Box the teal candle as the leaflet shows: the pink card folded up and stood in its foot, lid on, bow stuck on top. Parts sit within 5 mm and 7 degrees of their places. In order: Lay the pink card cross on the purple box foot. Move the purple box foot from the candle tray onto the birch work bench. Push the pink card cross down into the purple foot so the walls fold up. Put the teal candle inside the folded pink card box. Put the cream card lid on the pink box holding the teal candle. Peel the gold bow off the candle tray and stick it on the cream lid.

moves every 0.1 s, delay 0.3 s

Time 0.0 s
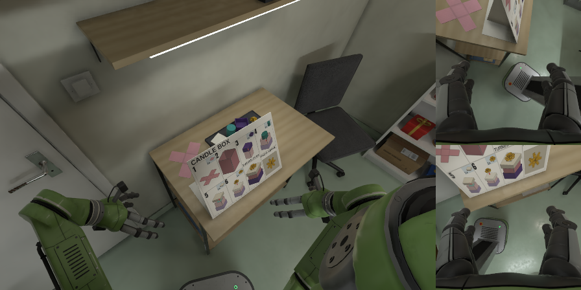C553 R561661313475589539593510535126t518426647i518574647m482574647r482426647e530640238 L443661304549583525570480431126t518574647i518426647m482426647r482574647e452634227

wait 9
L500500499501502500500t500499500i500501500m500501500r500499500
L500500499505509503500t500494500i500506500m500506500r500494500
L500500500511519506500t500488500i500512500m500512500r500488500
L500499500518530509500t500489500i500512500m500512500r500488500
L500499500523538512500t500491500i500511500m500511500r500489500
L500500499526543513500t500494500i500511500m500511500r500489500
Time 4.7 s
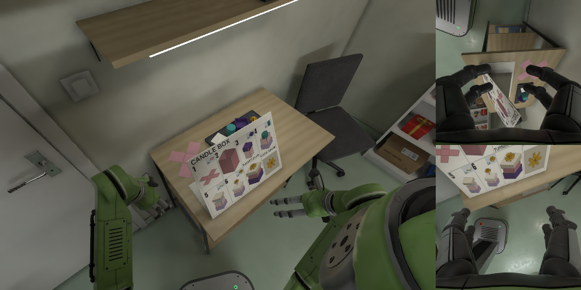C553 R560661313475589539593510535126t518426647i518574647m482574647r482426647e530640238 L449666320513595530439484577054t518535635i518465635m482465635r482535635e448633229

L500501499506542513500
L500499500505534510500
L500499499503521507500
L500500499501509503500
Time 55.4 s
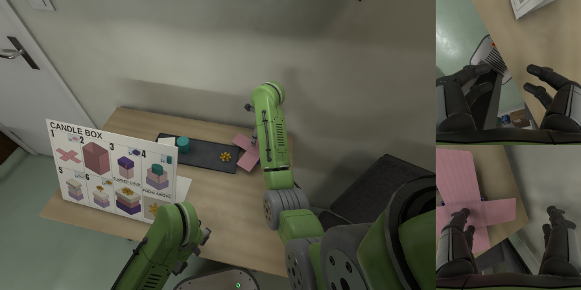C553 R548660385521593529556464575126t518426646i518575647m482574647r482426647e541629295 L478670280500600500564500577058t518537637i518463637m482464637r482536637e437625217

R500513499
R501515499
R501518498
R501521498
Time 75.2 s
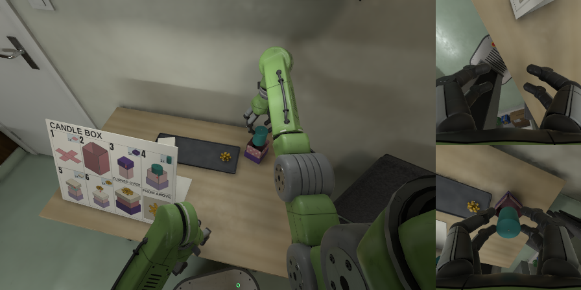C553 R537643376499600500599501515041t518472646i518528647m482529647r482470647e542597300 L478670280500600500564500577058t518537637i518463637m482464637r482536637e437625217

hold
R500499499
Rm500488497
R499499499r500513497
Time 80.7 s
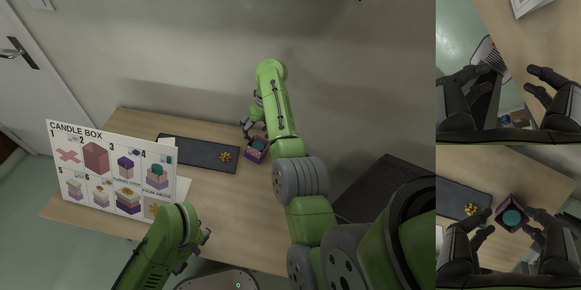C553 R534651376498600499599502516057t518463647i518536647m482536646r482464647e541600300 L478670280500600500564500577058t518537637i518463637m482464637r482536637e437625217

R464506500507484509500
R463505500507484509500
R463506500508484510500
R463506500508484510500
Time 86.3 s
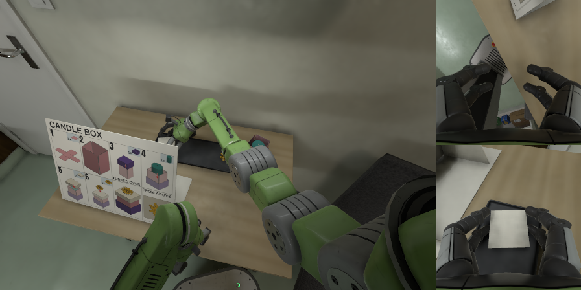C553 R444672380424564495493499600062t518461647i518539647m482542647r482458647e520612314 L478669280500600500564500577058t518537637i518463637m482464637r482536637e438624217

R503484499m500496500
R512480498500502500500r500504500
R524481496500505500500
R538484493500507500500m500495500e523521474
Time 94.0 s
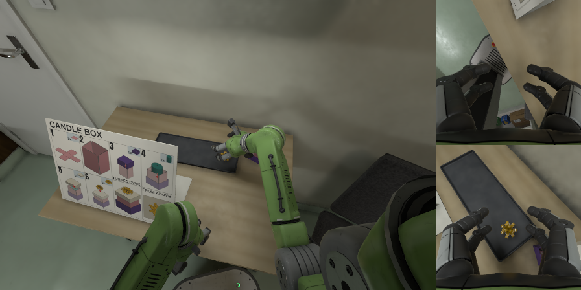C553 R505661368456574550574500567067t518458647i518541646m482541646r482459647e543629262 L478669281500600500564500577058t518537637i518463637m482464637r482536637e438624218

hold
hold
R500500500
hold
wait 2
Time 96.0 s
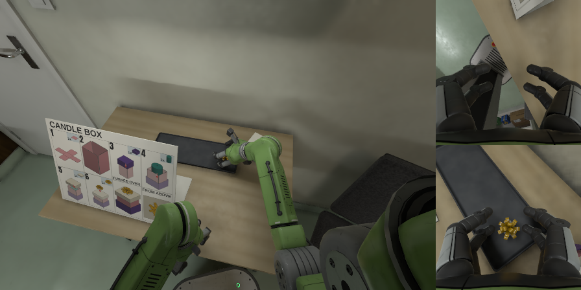C553 R505672368454574549572500569051t518466647i518534646m482534646r482466646e543632262 L478669281500600500564500577058t518537637i518463637m482464637r482536637e437624218

Ri500496500m500499500
Rt500503499i500495499m500494499r500506499
Rt500507498i500489498m500487497r500513497
Rt500509497i500487496m500483495r500516495
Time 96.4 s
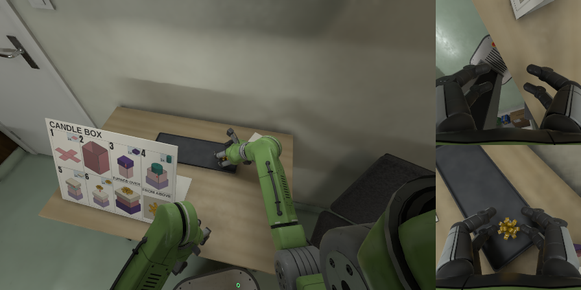C553 R505672368454574548572500569040t518473647i518529646m482529647r482471647e543632262 L478669281500600500564500577058t518537637i518463637m482464637r482536637e437624218

Rt500498501i500502501m500498500r500502500
Rm500498500
hold
Rm500496500r500503500
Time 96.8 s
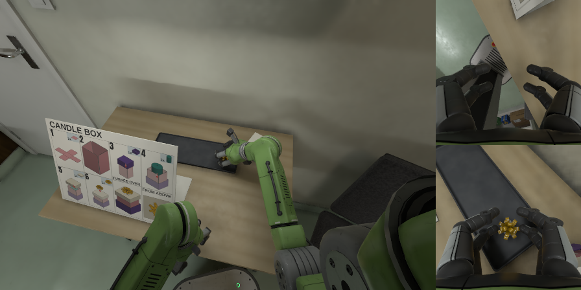C553 R505672368454574549572500569024t518480645i518519644m482528647r482473646e543632262 L478669281500600500564500577058t518537637i518463637m482464637r482536637e437624218

R500500500
Rm500495499r500504499
R500495500r500505499
R500487500m500495499
R500476500r500506499e500497503
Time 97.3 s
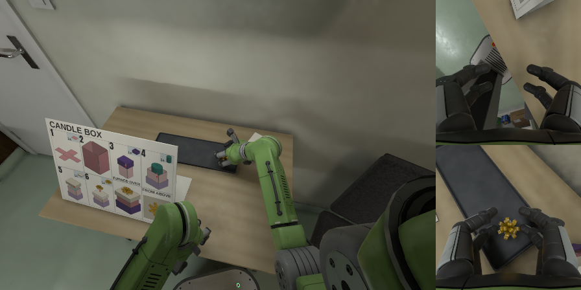C553 R505672368454574549572500569035t518475647i518526646m482528647r482472647e543632262 L478669281500600500564500577058t518537637i518463637m482464637r482536637e437624218

R500466499m500494499e500495504
R503458502r500507499e499492509
R507455509
R515464519500501501500m500493498r500507498
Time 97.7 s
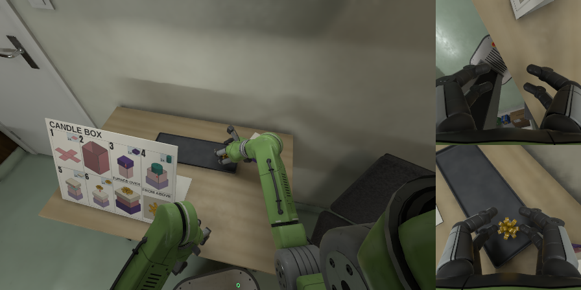C553 R505669368454574548572500569035t518474647i518526646m482528647r482472647e543631262 L478669281500600500564500577058t518537637i518463637m482464637r482536637e437624218

R524480530499502501500r500507498
R530494531499504500500
R532499523500507499500m500492498r500508498
R532500508501511499500
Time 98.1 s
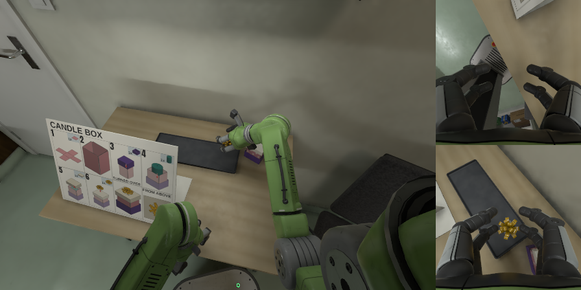C553 R507653371454574549572500569035t518474647i518526646m482528647r482472647e543628268 L478670281500600500564500577058t518537637i518463637m482464637r482536637e437624218

R531500496501515500500
R530500487500517500500m500491498r500508498
R530500482500518500500r500509498
R526500482500516499500m500490498
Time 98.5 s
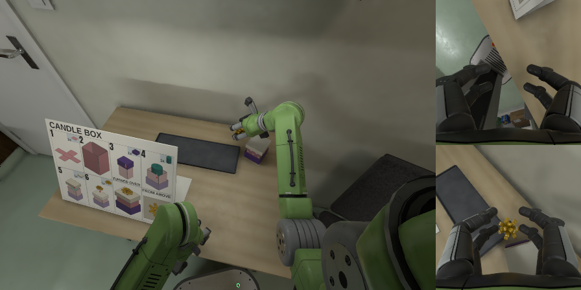C553 R521650381459574552579500562035t518474647i518526646m482528647r482473647e545626274 L478670280500600500564500577058t518537637i518463637m482464637r482536637e437624217

R520501486500513499500
R513500491500508500500
R507500495500504500500m500490498r500510498
R503500498m500489498
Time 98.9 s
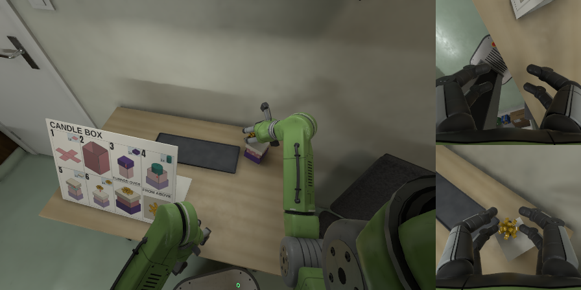C553 R534651376472574561591501541035t518474647i518526646m482528647r482473647e545627265 L478670281500600500564500577058t518537637i518463637m482464637r482536637e437624218

hold
Rm500489497
Rm500489497r500511498
Rm500488497
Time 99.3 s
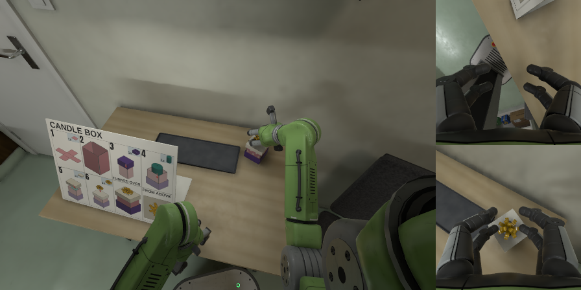C553 R537651374477574563594501534035t518474647i518526646m482528647r482473647e545627261 L478670281500600500564500577058t518537637i518463637m482464637r482536637e437624218

hold
Rr500512497
Rm500488497
hold
R500501499500501500500r500513497
R501505499
R501508499m500487497
R500507499m500487496
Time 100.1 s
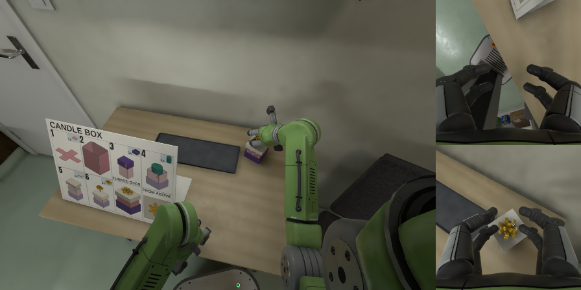C553 R537651374477574563594500534035t518474647i518526646m482527647r482472647e545627261 L478670281500600500564500577058t518537637i518463637m482464637r482536637e437624218

R500505499r500514496
R500505499
R500504499m500487496
hold
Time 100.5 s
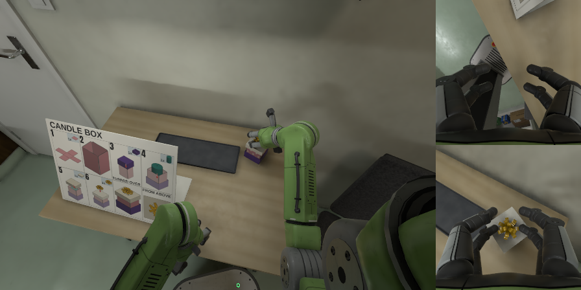C553 R538654374477574563594500533035t518474647i518526646m482527647r482472647e545628261 L478670281500600500564500577058t518537637i518463637m482464637r482536637e437624218

R500503499m500486496r500514496
R500500499
R500498499m500485497r500515496
R500496500
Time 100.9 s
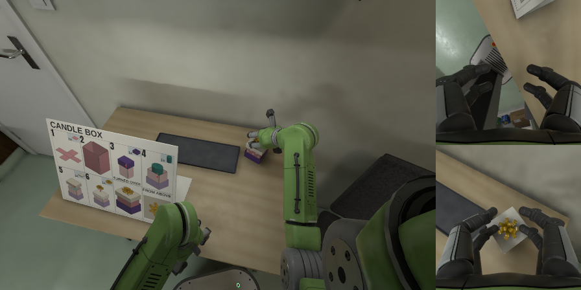C553 R538654374477574563594500533035t518474647i518526646m482527646r482473647e545628261 L478670281500600500564500577058t518537637i518463637m482464637r482536637e438624218

hold
R500496499
Rm500484496
hold
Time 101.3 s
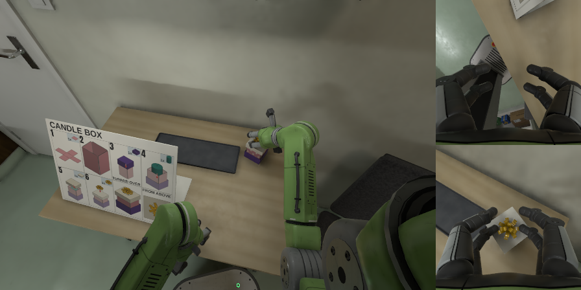C553 R538653374477574563594500533035t518474647i518526646m482527647r482473646e545628260 L478670281500600500564500577058t518537637i518463637m482464637r482536637e437624218

Rr500516496
hold
Rm500484495
R500500499m500483495
R500501499
R500502499
R500503499r500517496
R500502499t500494500i500506500m500489496r500511497
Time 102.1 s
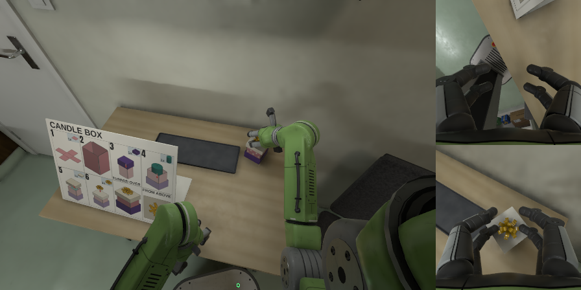C553 R538653374477574563594500533035t518474647i518526646m482527647r482473647e545628261 L478670281500600500564500577058t518537637i518463637m482464637r482536637e437624218

R500501499t500490500i500510500m500494497r500506498
Rm500495497r500504498
Rm500497498r500503498
Rm500498498r500501498
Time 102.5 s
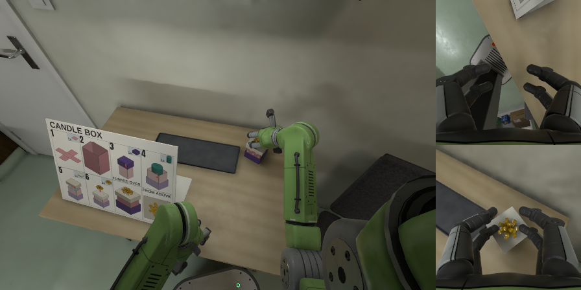C553 R538654374477574563594500533038t518473647i518527646m482527647r482473647e545628260 L478670281500600500564500577058t518537637i518463637m482464637r482536637e437624218

Rm500499499r500500499
R500499499m500501500r500499500
Rm500502500r500498500
Rm500503501r500497501
Rm500504501r500496501
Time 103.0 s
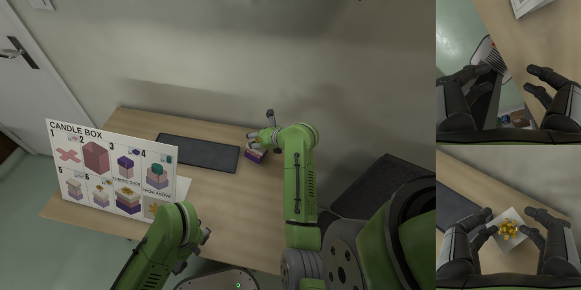C553 R538654373477574563594500533055t518465647i518535646m482529645r482471645e545628260 L478670281500600500564500577058t518537637i518463637m482464637r482536637e437624218

Rm500505501r500495501
Rm500504501
hold
R500496499
R500489499m500502500
R504484501m500501500
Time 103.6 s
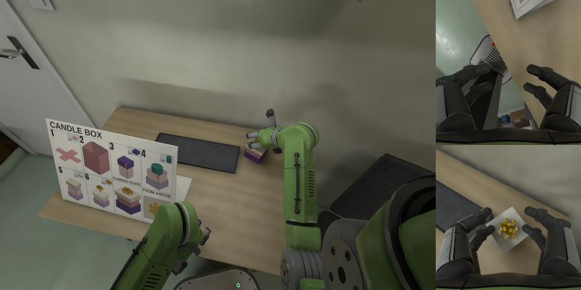C553 R538654373477574563594500533055t518465647i518535646m482534646r482466646e545628260 L478670281500600500564500577058t518537637i518463637m482464637r482536637e437624218

R512483504
R518487506
R518493506
R514499504
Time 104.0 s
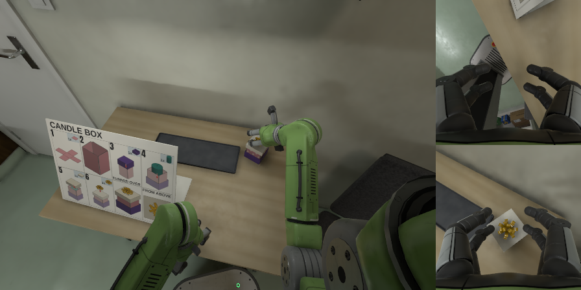C553 R539650374477574563594500533055t518465647i518535646m482536646r482465646e545627261 L478670281500600500564500577058t518537637i518463637m482464637r482536637e437624218

R509502502
R504504501
R501505500
R500504499
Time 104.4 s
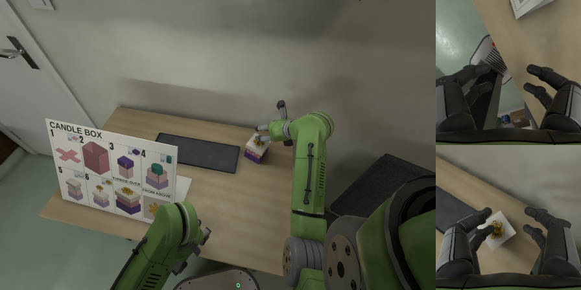C553 R545648376477574563594501534055t518465647i518535646m482536646r482465646e546626265 L478670281500600500564500577058t518537637i518463637m482464637r482536637e437624218

hold
hold
R500497499r500499501
R501490499t500497500i500503500m500503500r500496501
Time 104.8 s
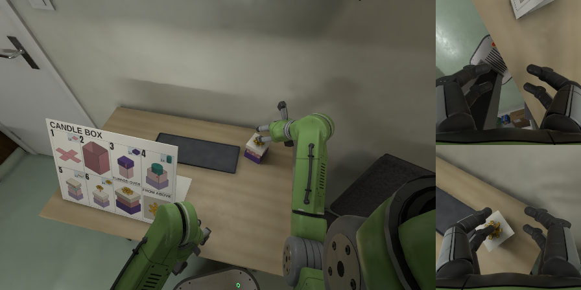C553 R546649377477574563594501534055t518465647i518535646m482536646r482465646e546626265 L478670281500600500564500577058t518537637i518463637m482464637r482536637e437624218

R503485499t500492500i500508500m500508500r500490500
R508483497t500486500i500514500m500514500r500486500
R516482495t500483500i500517500m500517500r500483500
R524479493t500482500i500518500m500518500r500482500e505496505
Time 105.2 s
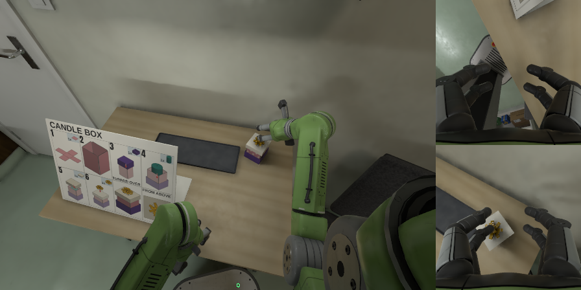C553 R546646376477574563594501534058t518463647i518537646m482537646r482463647e546626265 L478670281500600500564500577058t518537637i518463637m482464637r482536637e437624218

R530478492t500487500i500515500m500515500r500486500
R532477492t500492500
R526481494
R518486496
